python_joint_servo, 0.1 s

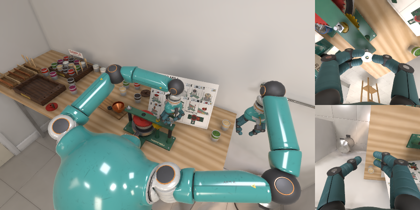R joints 103 98 -65 93 109 -111 -76, 399 -450 312, 0 0 -100, -15 99 0, 27, tips 0 -23 146, 12 21 146, -12 22 147. L joints 120 23 -76 85 -71 90 42, 382 -110 208, 0 -1 -100, 70 -71 0, 17, tips 0 18 129, 12 -14 131, -12 -18 131. Torso joints 470. Base. Camera -187 -289 926, 64 30 -71, 45 -89 3
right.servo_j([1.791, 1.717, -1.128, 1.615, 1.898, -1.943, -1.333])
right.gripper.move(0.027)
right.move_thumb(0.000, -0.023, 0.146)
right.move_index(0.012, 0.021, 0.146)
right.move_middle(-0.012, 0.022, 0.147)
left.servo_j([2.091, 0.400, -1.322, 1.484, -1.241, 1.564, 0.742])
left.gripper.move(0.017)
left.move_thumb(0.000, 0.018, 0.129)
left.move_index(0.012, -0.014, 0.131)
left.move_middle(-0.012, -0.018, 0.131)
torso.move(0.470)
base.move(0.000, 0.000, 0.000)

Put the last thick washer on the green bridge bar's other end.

left.servo_j([2.087, 0.402, -1.324, 1.490, -1.244, 1.561, 0.744])
left.gripper.move(0.002)
left.move_thumb(0.000, 0.015, 0.128)
left.move_index(0.012, -0.012, 0.130)
left.move_middle(-0.012, -0.015, 0.129)
